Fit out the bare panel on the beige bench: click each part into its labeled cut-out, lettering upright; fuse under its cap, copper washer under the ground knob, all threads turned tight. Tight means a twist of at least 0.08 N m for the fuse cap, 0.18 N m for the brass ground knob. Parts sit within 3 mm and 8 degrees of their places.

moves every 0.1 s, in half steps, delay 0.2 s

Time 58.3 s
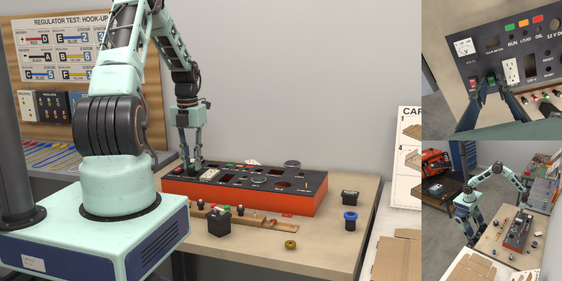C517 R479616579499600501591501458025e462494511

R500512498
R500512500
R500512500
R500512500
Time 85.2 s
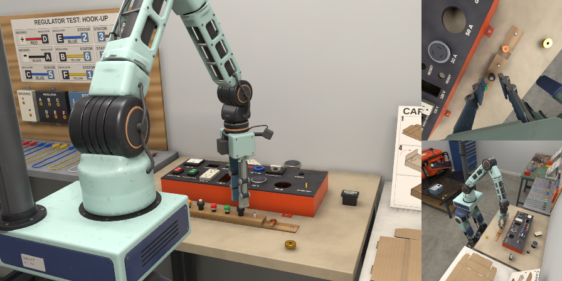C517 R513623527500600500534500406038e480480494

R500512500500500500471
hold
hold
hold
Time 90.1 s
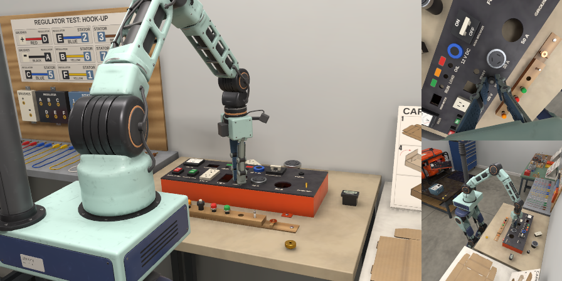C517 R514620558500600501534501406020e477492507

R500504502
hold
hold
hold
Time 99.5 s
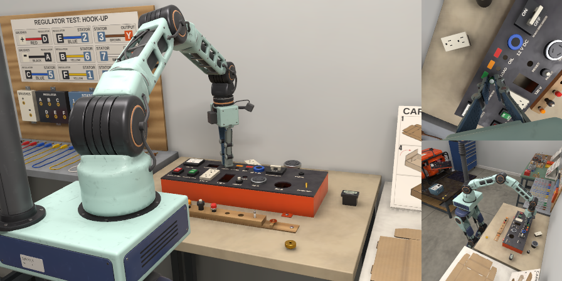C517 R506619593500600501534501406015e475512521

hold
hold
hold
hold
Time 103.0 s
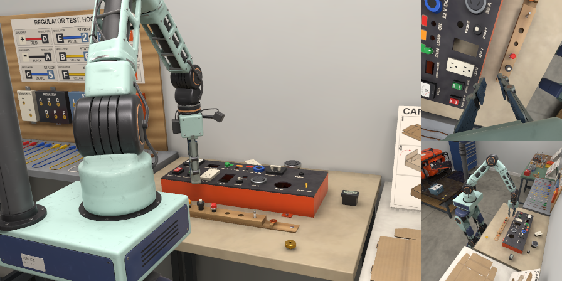C517 R481616551500600502513502401033e458480498

R494520490
R498514496498500502500
R500508500
hold
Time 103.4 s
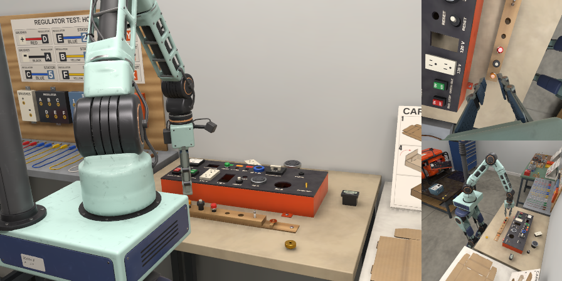C517 R477620544500600501509501400033e456479497

hold
hold
R500516498
R498532496
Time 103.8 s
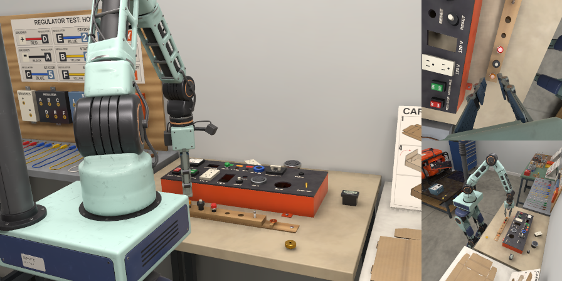C517 R477621544500600501509501400033e457480498

R500534498
R500524500
R500516500
R500510500500500500474
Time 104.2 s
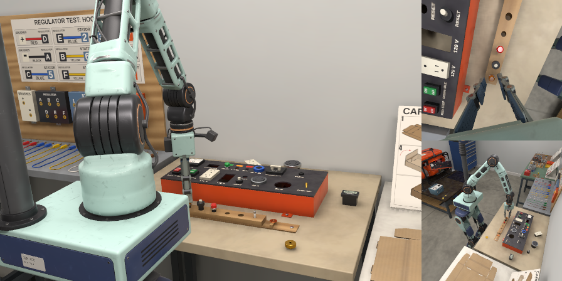C517 R477626544500600501509501400033e458482501

R500504500
hold
hold
hold
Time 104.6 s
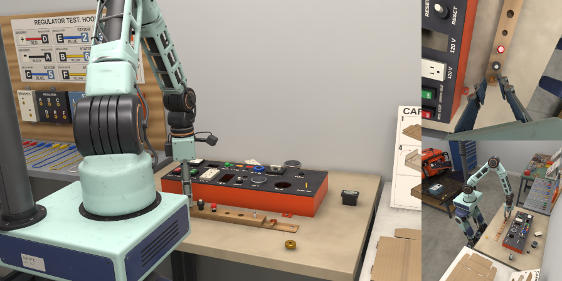C517 R477629544500600501509501400027e458484503

hold
hold
hold
R500496500
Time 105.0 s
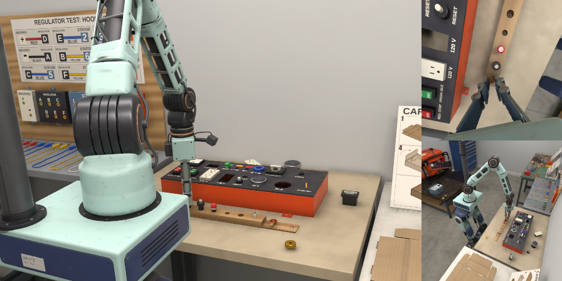C517 R477629544500600501509501400016e458484503

R500474500
R502448502
R514424516
R529416537
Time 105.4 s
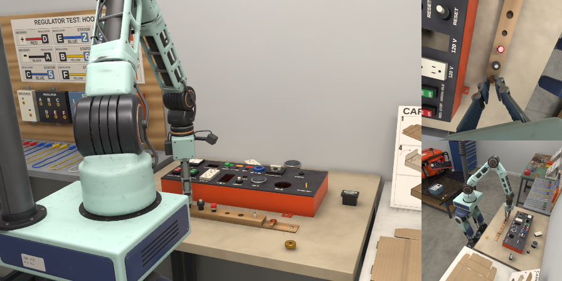C517 R477627544500600501509501400015e458483501

R553438565
R570468586
R578490596
R578496598
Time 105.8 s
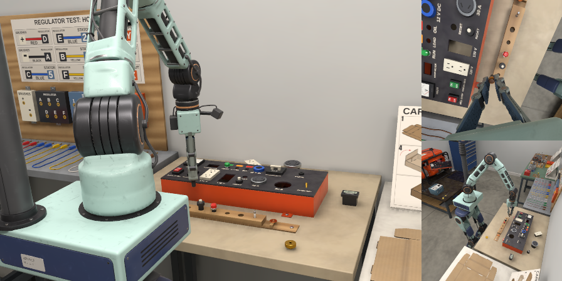C517 R483611551499600501509501400015e458478496

R578498598
R576500596
R566502585
R555502569
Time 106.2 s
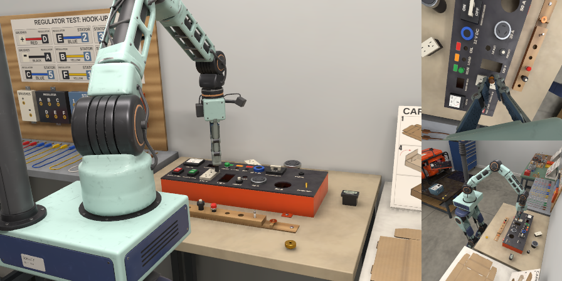C517 R501609572499600500509500400015e467491508

R537506547
R521510526
R508510512
R502508504
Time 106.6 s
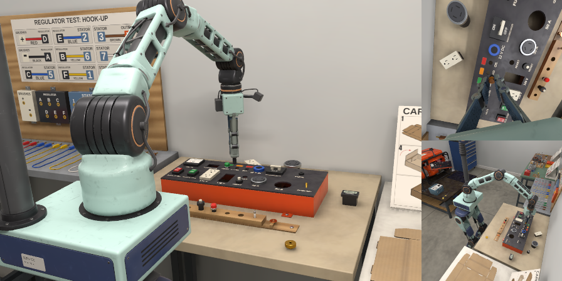C517 R513610587499600500509500400015e475505517

hold
R500502500
hold
hold
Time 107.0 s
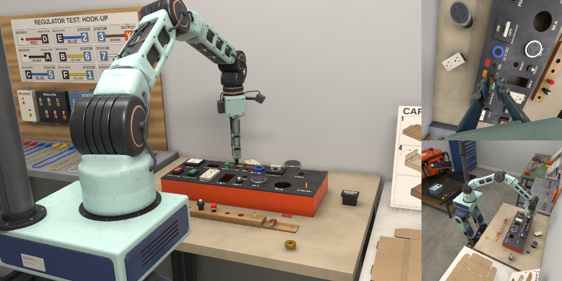C517 R514611589499600501509501400015e476507518

R500502500
R500506500
R500510500
R500512500
R500512500
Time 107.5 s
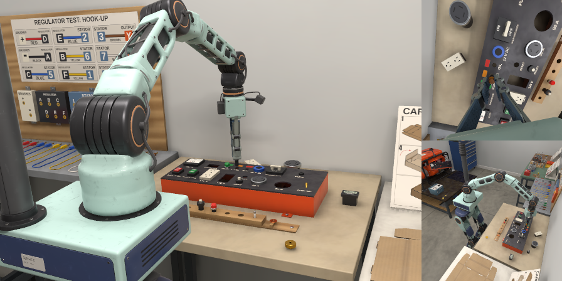C517 R514612589499600501509501400015e476507518

R500512500
R500512500
R500514500
R500514498
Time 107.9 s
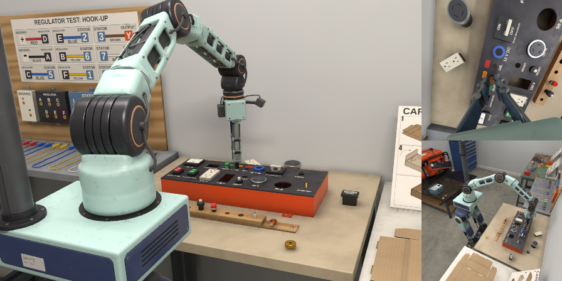C517 R514614589499600501509501400015e477509518

R500512500
R498510500
R500510500
R500512500
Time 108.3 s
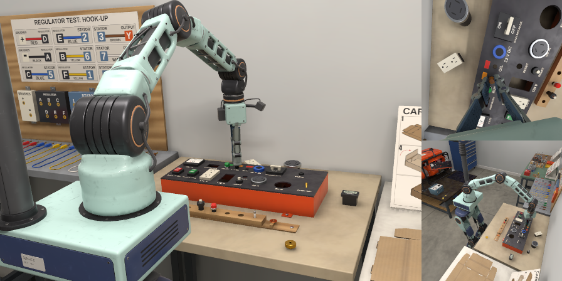C517 R514617589499600501509501400015e477510519

R500512500
R500512500
R500514500
R498520500
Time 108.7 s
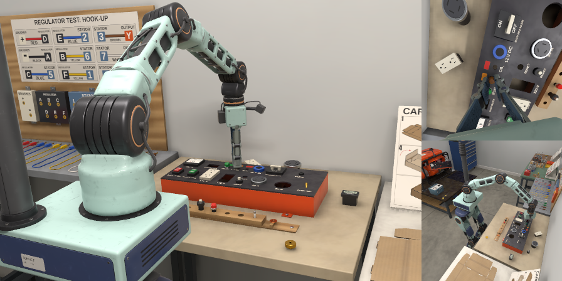C517 R514619589499600501509501400015e477511519

R498524500
R498528500
R500532498
R500536498
